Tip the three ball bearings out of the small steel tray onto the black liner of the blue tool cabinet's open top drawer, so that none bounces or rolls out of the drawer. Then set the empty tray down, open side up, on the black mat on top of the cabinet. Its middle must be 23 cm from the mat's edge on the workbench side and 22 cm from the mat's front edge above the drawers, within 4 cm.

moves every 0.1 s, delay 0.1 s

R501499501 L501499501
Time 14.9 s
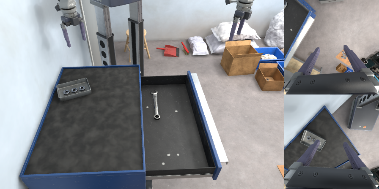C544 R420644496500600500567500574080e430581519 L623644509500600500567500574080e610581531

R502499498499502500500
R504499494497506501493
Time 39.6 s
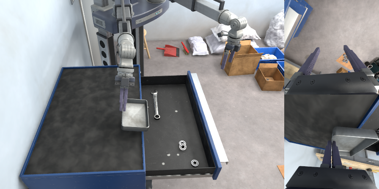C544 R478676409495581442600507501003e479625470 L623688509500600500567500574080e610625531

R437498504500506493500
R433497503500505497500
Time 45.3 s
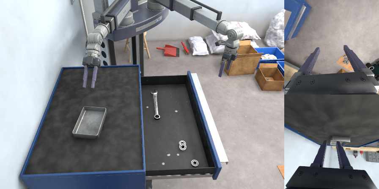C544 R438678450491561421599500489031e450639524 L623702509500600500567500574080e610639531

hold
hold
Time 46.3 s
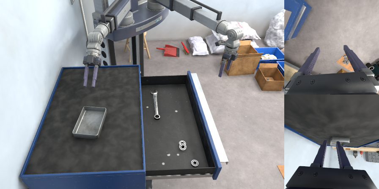C544 R438678450491561422599500489031e450639524 L623702509500600500567500574080e610639531

done
